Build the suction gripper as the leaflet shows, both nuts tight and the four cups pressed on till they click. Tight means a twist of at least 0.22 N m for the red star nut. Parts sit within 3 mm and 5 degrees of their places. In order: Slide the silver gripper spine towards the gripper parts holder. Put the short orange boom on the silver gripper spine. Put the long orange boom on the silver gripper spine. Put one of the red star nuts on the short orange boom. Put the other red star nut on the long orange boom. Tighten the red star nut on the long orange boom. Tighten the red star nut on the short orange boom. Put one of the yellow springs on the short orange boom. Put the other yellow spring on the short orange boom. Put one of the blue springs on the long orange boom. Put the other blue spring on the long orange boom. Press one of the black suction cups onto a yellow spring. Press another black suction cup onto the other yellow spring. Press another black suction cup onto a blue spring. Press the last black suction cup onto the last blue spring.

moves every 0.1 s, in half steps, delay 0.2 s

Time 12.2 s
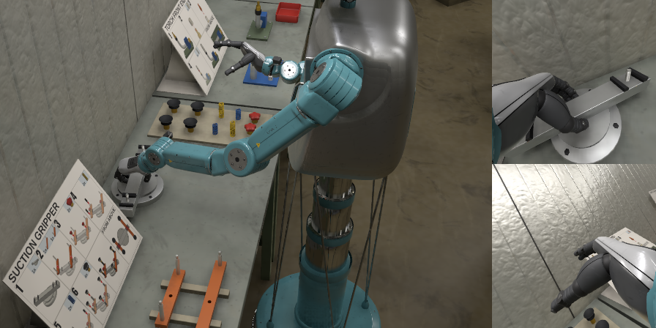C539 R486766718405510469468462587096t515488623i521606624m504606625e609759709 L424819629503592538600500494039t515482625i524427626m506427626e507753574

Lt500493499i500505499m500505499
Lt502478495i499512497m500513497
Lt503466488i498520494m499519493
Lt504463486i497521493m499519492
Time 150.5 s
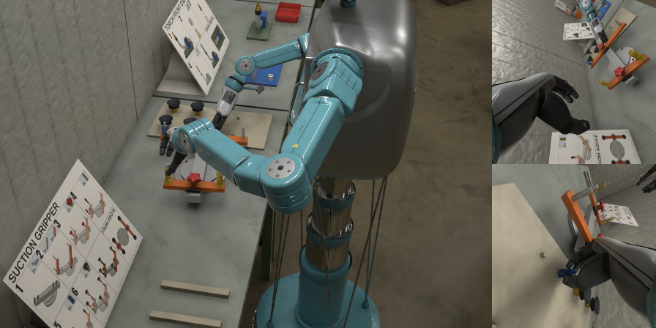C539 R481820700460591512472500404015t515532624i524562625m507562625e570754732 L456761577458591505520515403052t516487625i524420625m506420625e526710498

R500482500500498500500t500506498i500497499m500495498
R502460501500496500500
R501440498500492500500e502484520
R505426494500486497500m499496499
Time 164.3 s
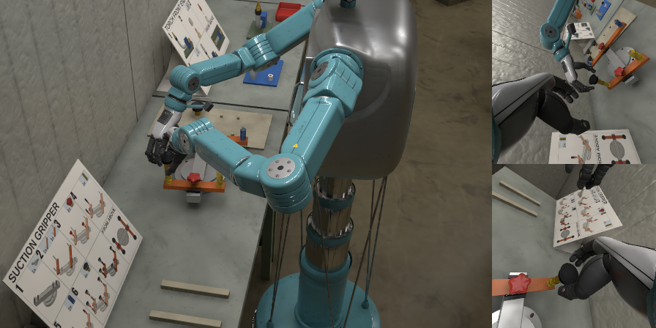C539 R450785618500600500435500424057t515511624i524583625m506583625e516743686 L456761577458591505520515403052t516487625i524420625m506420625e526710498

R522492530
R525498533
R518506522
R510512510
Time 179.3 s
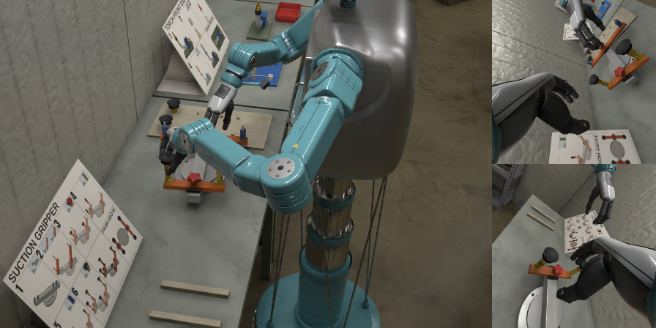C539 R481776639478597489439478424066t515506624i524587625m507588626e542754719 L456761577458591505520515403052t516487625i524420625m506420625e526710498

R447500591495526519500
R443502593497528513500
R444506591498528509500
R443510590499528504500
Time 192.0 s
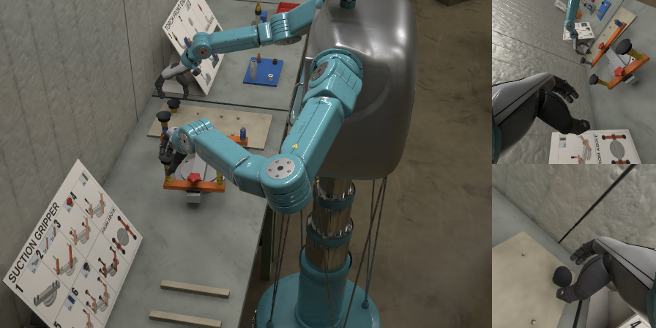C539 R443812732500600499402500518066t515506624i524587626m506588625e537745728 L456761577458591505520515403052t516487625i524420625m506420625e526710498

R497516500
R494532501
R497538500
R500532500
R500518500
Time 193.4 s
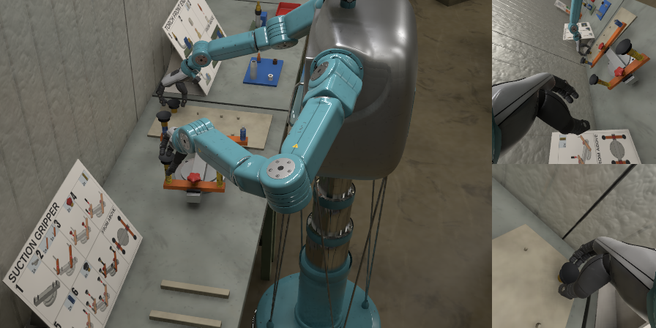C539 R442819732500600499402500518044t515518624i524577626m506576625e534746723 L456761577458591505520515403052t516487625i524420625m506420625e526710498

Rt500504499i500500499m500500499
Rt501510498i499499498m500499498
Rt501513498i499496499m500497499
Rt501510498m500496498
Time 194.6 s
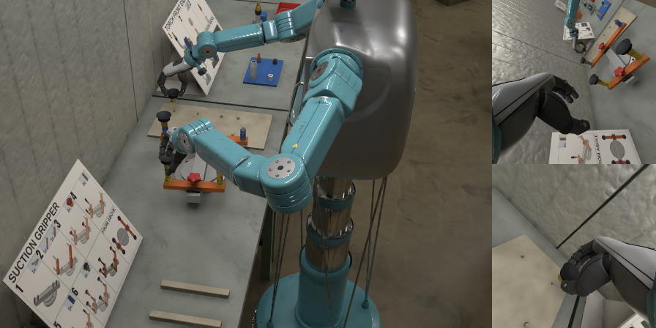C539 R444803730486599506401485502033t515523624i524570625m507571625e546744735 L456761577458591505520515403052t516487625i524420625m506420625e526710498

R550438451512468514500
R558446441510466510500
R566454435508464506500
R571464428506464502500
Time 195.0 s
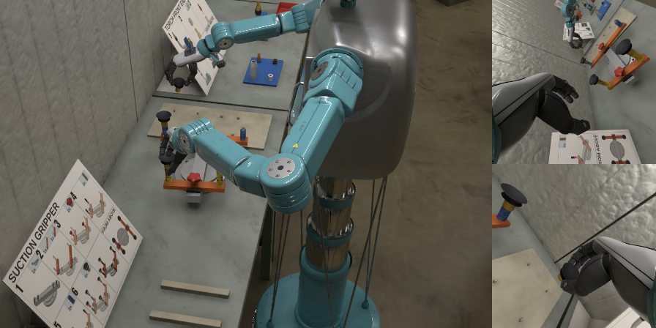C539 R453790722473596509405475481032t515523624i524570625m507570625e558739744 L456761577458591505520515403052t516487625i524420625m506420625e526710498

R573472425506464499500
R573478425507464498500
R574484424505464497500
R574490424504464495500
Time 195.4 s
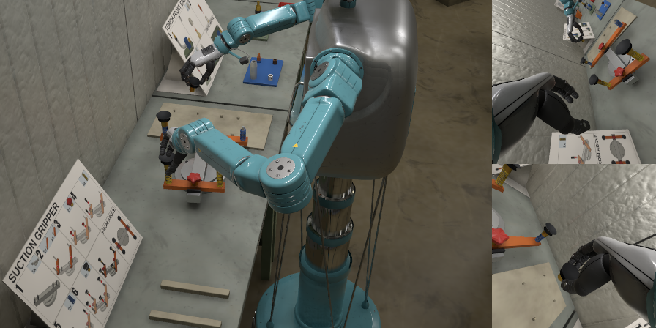C539 R468783707469595507414475456031t515524624i524570625m507570625e566732750 L456761577458591505520515403052t516487625i524420625m506420625e526710498

R573496425502464491500t501512498i500493499m499493498
R569498427503464487500
R564502431502466481500
R561504434500468477500
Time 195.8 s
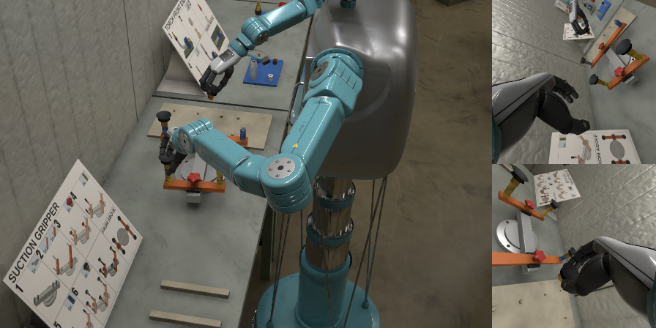C539 R484781691472596502428480434031t515524624i524569625m506569625e568728752 L456761577458591505520515403052t516487625i524420625m506420625e526710498

R556508437502470476500
R551514443502472476500
R542520451502476476500
R529526467502480478500
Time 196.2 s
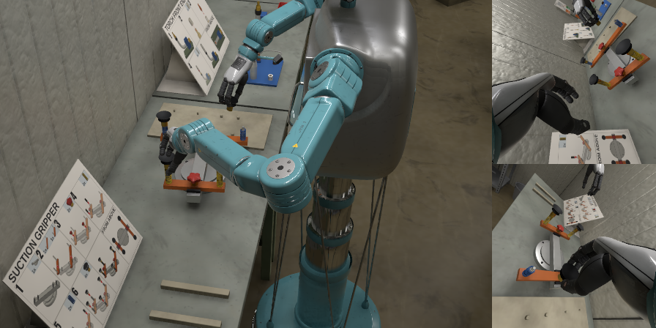C539 R499783676489599499444493417030t515523624i524569625m506569625e563731750 L456761577458591505520515403052t516487625i524420625m506420625e526710498

R516522480501486486500
R508512491
hold
R500500500500500500500
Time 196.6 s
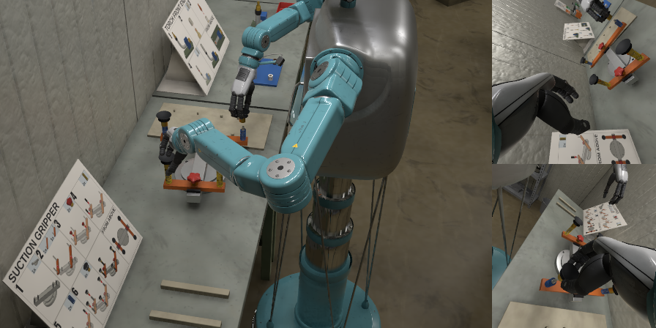C539 R503787671500600500453500412031t515523624i524569625m506569625e559734748 L456761577458591505520515403052t516487625i524420625m506420625e526710498

Rt502512498i499495499m500495499
R497504503t502510498i499496499m500496499
R498514506t501510498
R501522506t500511498
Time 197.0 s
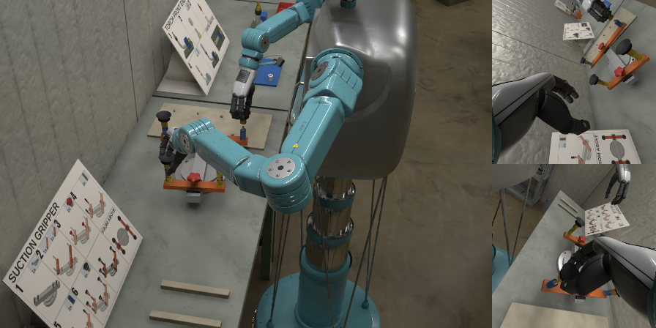C539 R503787671500600500453500412034t516521625i524570626m506570626e559734748 L456761577458591505520515403052t516487625i524420625m506420625e526710498

R500522503
R500518500
R500514500
R500510500
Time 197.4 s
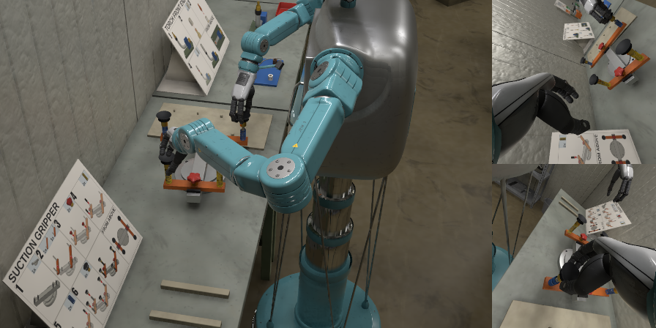C539 R503791672500600500453500412036t516520625i524571626m506571626e560735747 L456761577458591505520515403052t516487625i524420625m506420625e526710498

hold
hold
hold
R498502499t500507499i499497500m500497499
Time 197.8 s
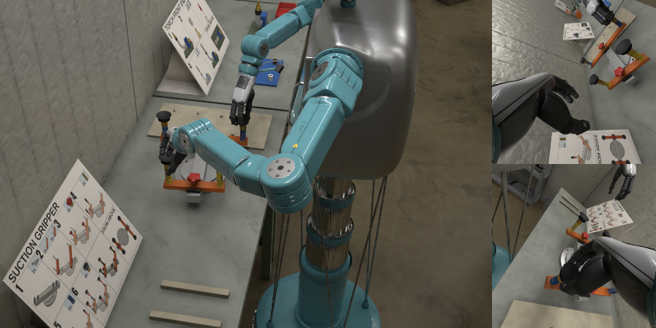C539 R503793672500600500453500412037t516519625i524571626m506572626e560736747 L456761577458591505520515403052t516487625i524420625m506420625e526710498

R500504500t500501500i500499500m500499500
R500506500t500499500i500501500m500501500
Rt500499500i500502500m500502500
Rt500498500i500503500m500502500
R499502502t500498500i500503500m500503500
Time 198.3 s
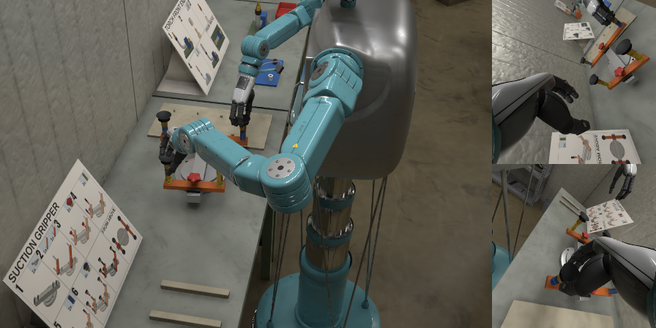C539 R503794672500600500453500412041t516517625i524573626m506573626e560736747 L456761577458591505520515403052t516487625i524420625m506420625e526710498

Rt500493500i500508500m500508500
R500498500t499493499i500509499m500509499
R501484498t499495499i500506499m500506499
R502470501
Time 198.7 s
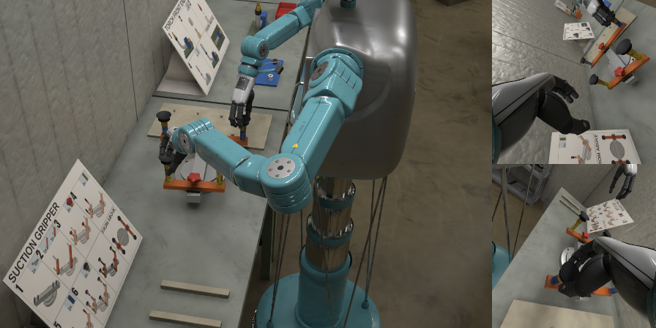C539 R503794672500600500453500412050t516513625i524579626m506579626e560736747 L456761577458591505520515403052t516487625i524420625m506420625e526710498

R506470512
R511480524t500501500
R518490532
R520498536
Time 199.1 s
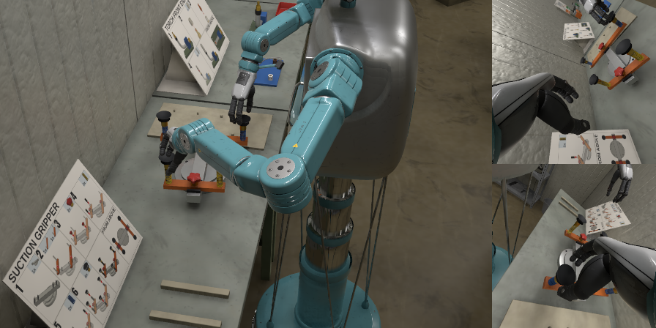C539 R504788674500600500453500412058t515510624i524583625m506583625e561732749 L456761577458591505520515403052t516487625i524420625m506420625e526710498

R514506527
R507512513
R503518505
R502518501
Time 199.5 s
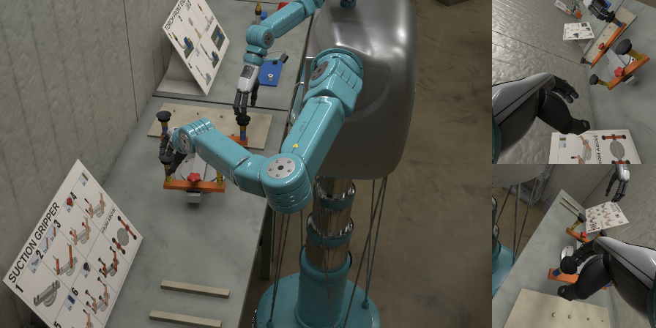C539 R507789680500600500453500412057t515511624i524583625m506583625e566728752 L456761577458591505520515403052t516487625i524420625m506420625e526710498

R503518503
R503522505
R504526508i499501501
R504528508
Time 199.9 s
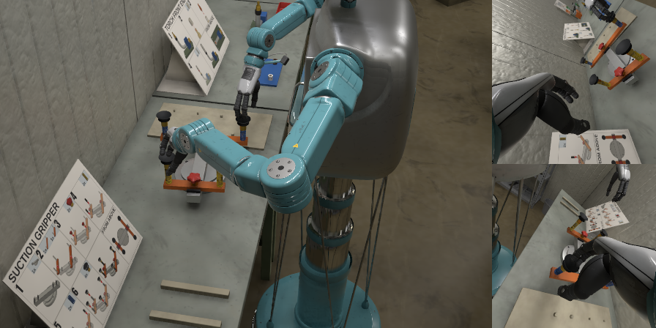C539 R507790679499600498453498412056t515511624i524582625m506582624e566728752 L457761577458591505520515403052t516487625i524420625m506420625e526710498

Ri499502501m500502502
R504528508
Rm501503502
hold
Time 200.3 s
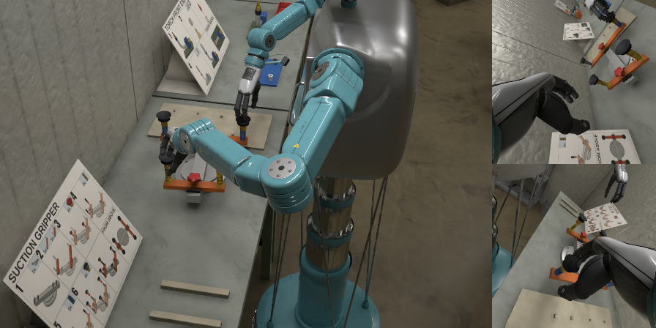C539 R507791680498600496453496412056t515511624i524582625m506582624e567728753 L457761577458591505520515403052t516487625i524420625m506420625e526710498

hold
Ri499503501
R504530508m501504502
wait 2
R502516504t500495500i498508500m501509502
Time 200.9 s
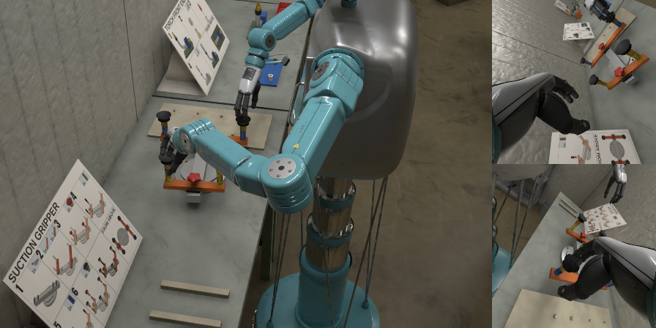C539 R507791680497600496453495412056t515511624i524582625m506582625e567727753 L457761577458591505520515403052t516487625i524420625m506420625e526710498

R500502500t500489500i498516500m501517502
R498488496i498516499m501518501
R498474496507500498500t500494500i500507499m500518500
R497462497504500508500i501498500m499503499
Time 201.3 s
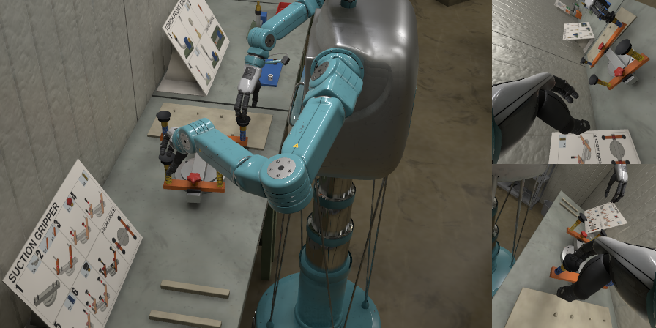C539 R507790680499600498453498412073t515504624i523594626m507591626e566728753 L456761577458591505520515403052t516487625i524420625m506420625e526710498

R494454501502500517500i501495500m499494499
R479440501501500518500
R458428502499500520500m500495500
R436432503500500523500
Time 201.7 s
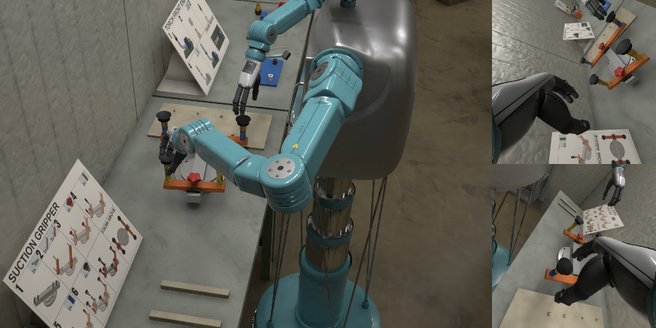C539 R506781680492600500453496412080t515500624i523594625m506597625e567724754 L456761577458591505520515403052t516487625i524420625m506420625e526710498

R425442504500500528500
R415456506500500528500
R416468509500500528500
R436488513500500526500
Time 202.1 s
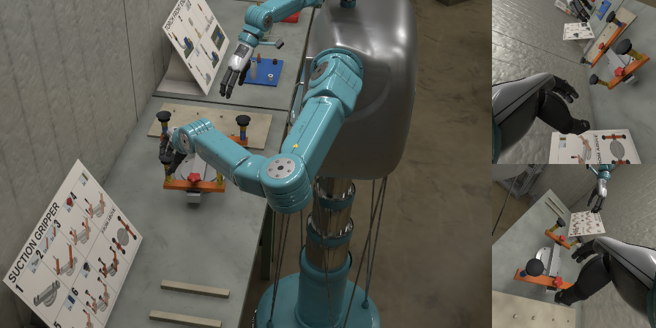C539 R489767680471596500455486412078t515500624i523593625m506594625e562724754 L456761577458591505520515403052t516487625i524420625m506420625e526710498

R463506514499500520500
R487508510
R496504505501500506500
hold
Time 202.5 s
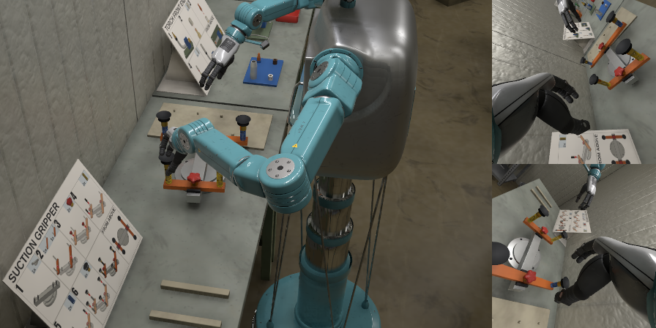C539 R479766683459591499457480412078t515500624i523593625m506594625e561725753 L456761577458591505520515403052t516487625i524420625m506420625e526710498

R500502500500500500500
hold
hold
hold
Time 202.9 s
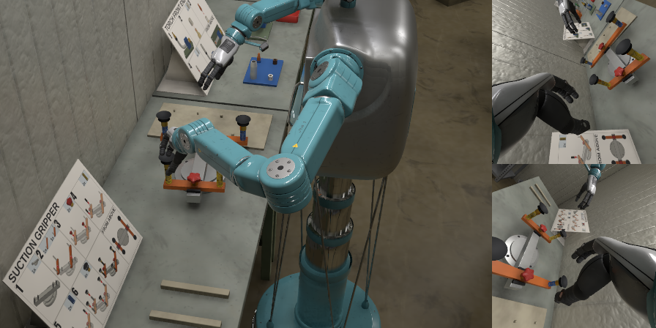C539 R479766683458591499458480412078t515500624i523593625m506594625e561725753 L456761577458591505520515403052t516487625i524420625m506420625e526710498

hold
hold
hold
hold
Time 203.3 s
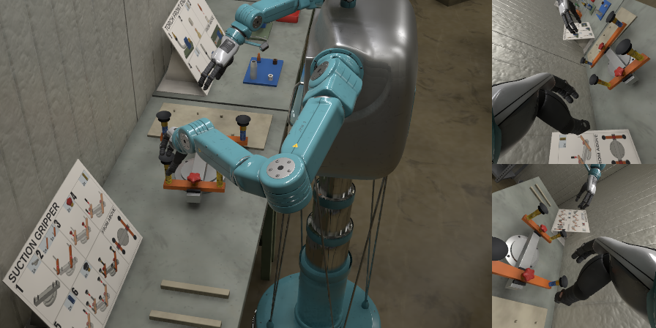C539 R479766683458591499458480412078t515500624i523593625m506594625e561725753 L456761577458591505520515403052t516487625i524420625m506420625e526710498

hold
hold
hold
hold
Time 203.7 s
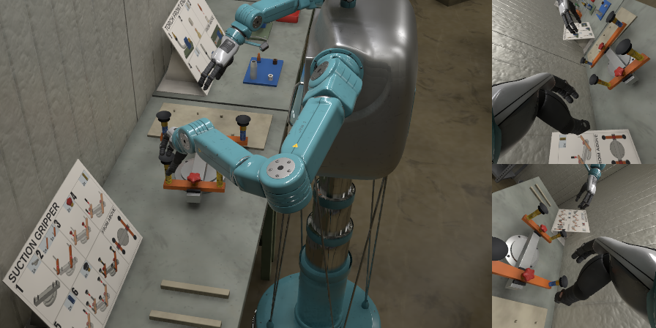C539 R479766683458591499458480412078t515500624i523593625m506594625e561725753 L456761577458591505520515403052t516487625i524420625m506420625e526710498

done
